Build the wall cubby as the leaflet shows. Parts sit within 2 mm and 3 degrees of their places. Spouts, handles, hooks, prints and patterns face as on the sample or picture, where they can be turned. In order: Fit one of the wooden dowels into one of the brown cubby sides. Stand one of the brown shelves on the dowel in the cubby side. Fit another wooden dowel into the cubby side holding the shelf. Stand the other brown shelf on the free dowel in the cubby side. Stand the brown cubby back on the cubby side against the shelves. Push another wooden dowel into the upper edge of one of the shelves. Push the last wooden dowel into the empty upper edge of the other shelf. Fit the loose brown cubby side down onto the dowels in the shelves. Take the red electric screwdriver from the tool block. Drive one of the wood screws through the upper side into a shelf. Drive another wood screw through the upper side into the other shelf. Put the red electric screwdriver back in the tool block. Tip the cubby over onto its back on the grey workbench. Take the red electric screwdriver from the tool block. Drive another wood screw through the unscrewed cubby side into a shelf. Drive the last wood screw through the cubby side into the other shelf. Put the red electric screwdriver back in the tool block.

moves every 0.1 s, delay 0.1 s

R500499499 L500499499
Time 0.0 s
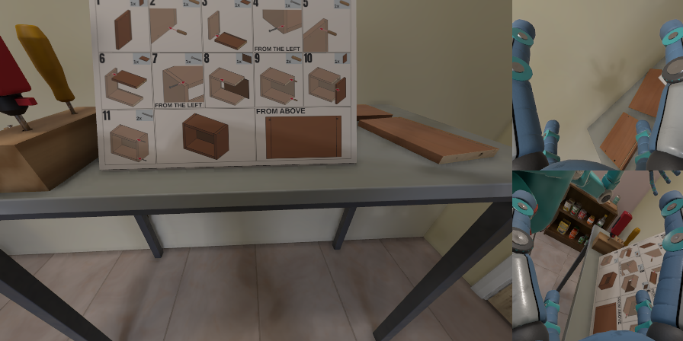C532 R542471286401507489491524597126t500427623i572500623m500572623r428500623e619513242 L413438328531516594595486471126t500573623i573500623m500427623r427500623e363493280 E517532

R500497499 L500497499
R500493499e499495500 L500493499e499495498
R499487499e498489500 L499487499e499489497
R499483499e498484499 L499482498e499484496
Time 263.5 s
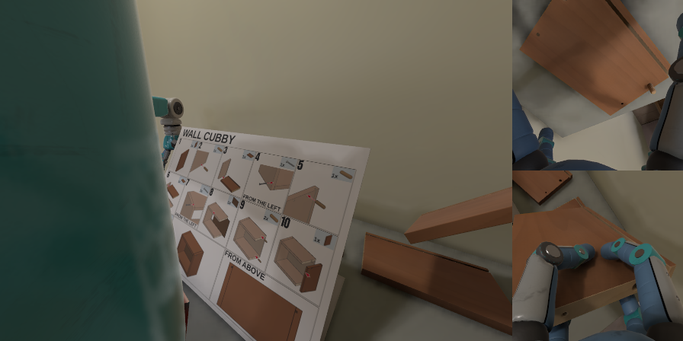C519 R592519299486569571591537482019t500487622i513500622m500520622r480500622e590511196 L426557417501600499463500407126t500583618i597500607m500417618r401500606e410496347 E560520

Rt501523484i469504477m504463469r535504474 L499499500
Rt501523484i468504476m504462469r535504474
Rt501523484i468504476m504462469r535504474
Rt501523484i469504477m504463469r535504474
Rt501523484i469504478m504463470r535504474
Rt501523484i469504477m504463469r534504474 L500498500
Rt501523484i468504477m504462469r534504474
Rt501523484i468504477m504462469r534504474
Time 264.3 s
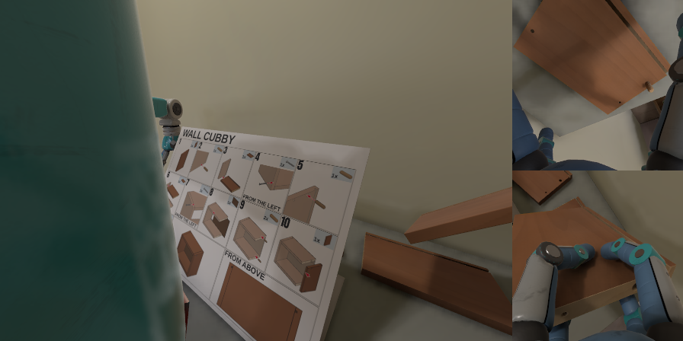C519 R592519299486569571591537482019t500487622i513500623m500520622r480500622e590511196 L426557418501600499463500407126t500583618i597500607m500417618r401500606e410496348 E560520

Rt501522484i469504477m504463469r534504474
Rt501522484i469504478m504463470r534504474
Rt501523484i469504477m504463469r534504474 L499503499
Rt501522484i469504477m504462469r534504474 L500514498
Rt501522484i468504477m504462469r534504474 L500523498
Rt501522484i469504477m504463469r534504474 L500526498500499500500
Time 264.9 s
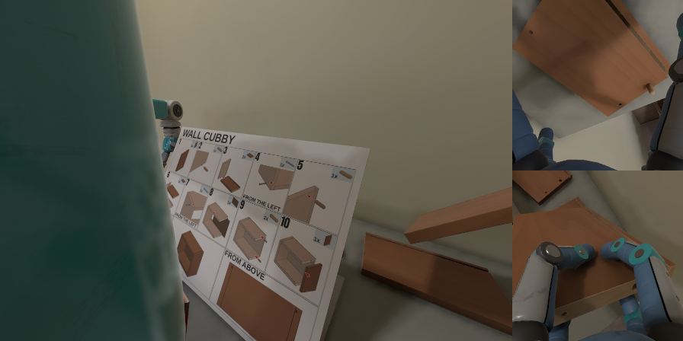C519 R592519299486569571591537482019t500487622i513500623m500520622r480500622e590511196 L426563417501600499463500407126t500583618i597500607m500417618r401500606e411499347 E560520

Rt501522484i469504477m504463469r534504474 L500524499
Rt501522484i469504477m504463469r534504474 L500521499
Rt501522484i469504477m504463469r534504474 L500518499
Rt501522484i469504477m504463469r534504474 L500516500
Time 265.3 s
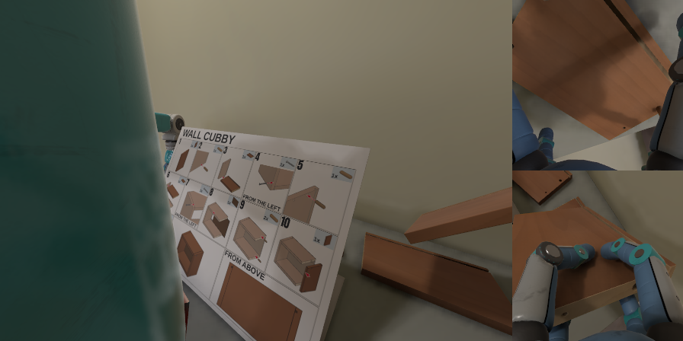C519 R592519299486569571591537482019t500487622i513500623m500520622r480500622e590511196 L426572417501600499464499407126t500583618i597500607m500417618r401500606e414505347 E560520

Rt501522484i469504477m504463469r534504474 L499513500
Rt501522484i469504477m504463469r534504474 L500506499
Rt501522484i469504477m504463469r534504474 L499500499
Rt501522484i469504477m504463469r534504474
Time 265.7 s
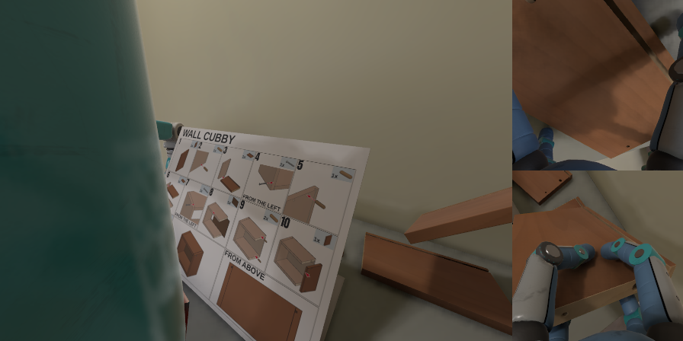C519 R592519299486569571591537482019t500487622i513500623m500520622r480500622e590511196 L427577417501600499463500407126t500583618i597500607m500417618r401500606e416507348 E560520

Rt501522484i469504477m504463469r534504474
Rt501522484i469504477m504463469r534504474
Rt501522484i469504477m504463469r534504474 Lt500491504i499500501m500513505r502500502
Rt501522484i469504477m504463469r534504474 Lt500485505m500515505
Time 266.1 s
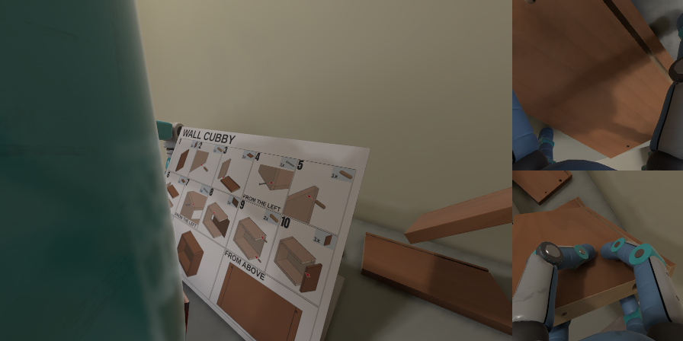C519 R592519299486569571591537482019t500487622i513500623m500520622r480500622e590511196 L426577417501600499464500407126t500583618i597500607m500417618r401500606e416507348 E560520

Rt501522484i469504477m504463469r534504474 Lm500514505r502500502
Rt501522484i469504477m504463469r534504474 Lt500491502m500509502
Rt501522484i469504477m504463469r534504474 Lt500495502m500507503
Rt501522484i469504477m504463469r534504474 Lt500484504i499500502m500526504r502500502
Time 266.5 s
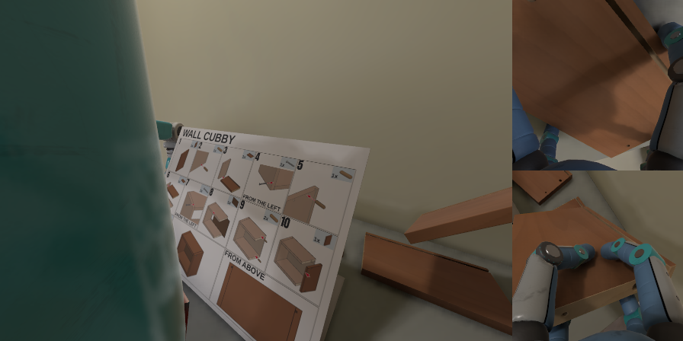C519 R592519299486569571591537482019t500487622i513500623m500520622r480500622e590511196 L426577417501600499464500407126t500570622i596500608m500430622r403500608e416507348 E560520

Rt501522484i469504477m504463469r534504474 Lt500471505i497500503m500545502r505500504
R499498499t501522484i469504477m504463469r534504474 Lt500463503i495500504m500555497r506500505
R500497490499500498500t501522484i469504477m504463469r534504474 L501489499i495500504r506500504
R501496478498499496500t501522485i469504478m504463469r534504475 L503476498501501500500t500463501i495500504m500554496r505500504
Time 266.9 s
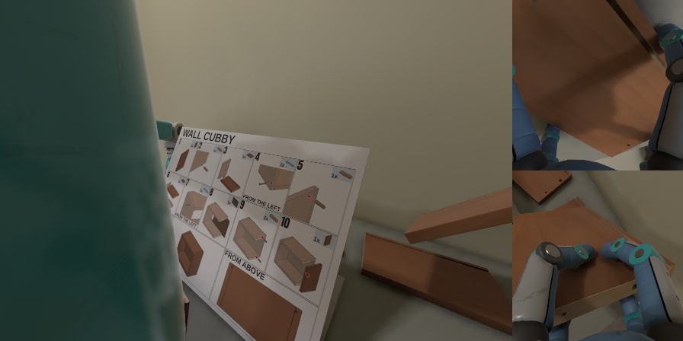C519 R592519298486570571591537482019t500487622i513500623m500520622r480500622e591511195 L426576417501600499464499407124t500569624i593500611m500432623r407500611e415506347 E560520

R501495466497499494500t501522484i469504477m504463469r534504474 L512464494502503499500i495500504r505500504
R501494458497499493500t501522484i469504477m504463469r534504474 L523459487503504497500i495500504m500555496r506500504
R502494454496499492500t501522484i469505477m504463469r534504474 L529459484505505496500
R502495453495499491500t501522485i469505478m504463469r534504475 L530460483505506496500
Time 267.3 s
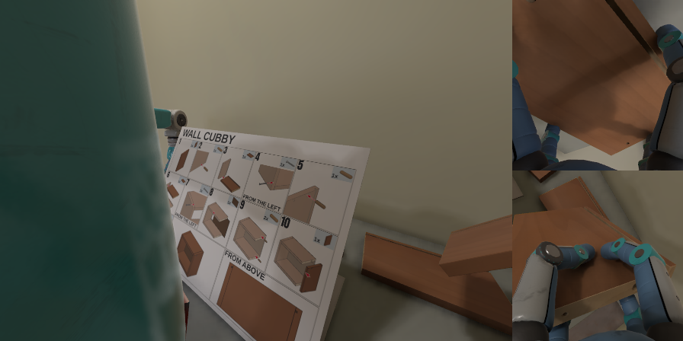C519 R593518283493574567595526481019t500487622i513500623m500520622r480500622e595512183 L434562413503600503459504409123t500568623i591500613m500432623r411500614e406499344 E560520

R502494453495498491500t501522485i469505478m504463469r534504475 L531460483504506496500
R502494453495498491500t501522485i469505478m504463470r534504475 L532461483504506496500
R501494454495499491500t501522485i469505477m504463469r534504475 L532462482504507496500
R501495457496499492500t501522485i469505477m504462469r534504475 L532462482505507495500
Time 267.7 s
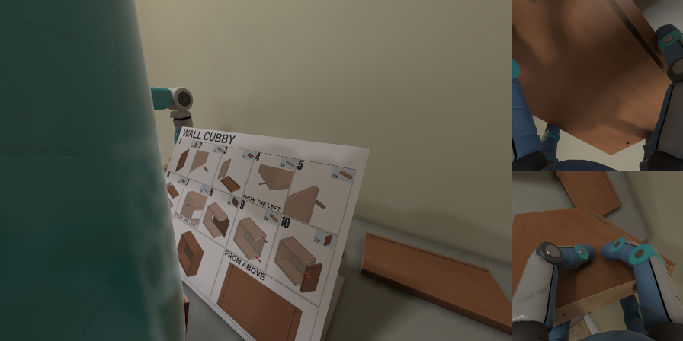C519 R594516260504580560598508482019t500487622i513500623m500520622r480500622e598511167 L449544405510599510450513414123t500568623i591500613m500432623r411500614e401493342 E560520

R501495465497499494500t501522485i469505477m504463469r534504475 L533463482505506495500
R501496474497499495500t501522485i469505478m504463469r534504475 L534464482504506496500
R500497485t501522485i469505478m504463470r534504475 L534464482504507496500e503488505
Rt501522485i469505477m504463469r534504475 L534465482505507495500
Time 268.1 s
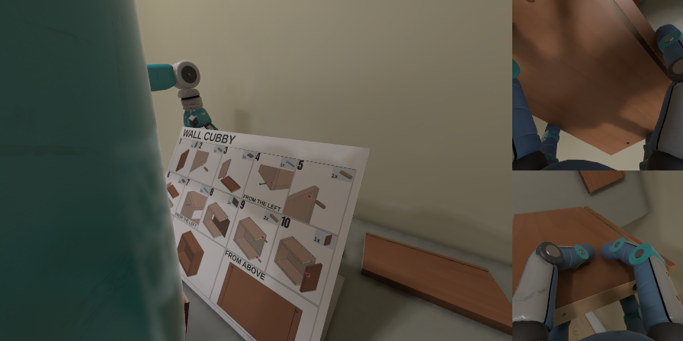C519 R595515249510582557599500483019t500487622i513500623m500520622r480500622e598509158 L462530398516598515444521420123t500568623i591500613m500432623r411500614e401490343 E560520

R499498499500500500500t501522485i469505477m504462469r534504475 L535466481505507495500
Rt501522485i469505477m504462469r534504475 L535465481505507495500
Rt501522485i469505477m505463469r534504475 L535467480505507496500
Rt501522485i469505478m505463469r534504475 L536467480505507496500
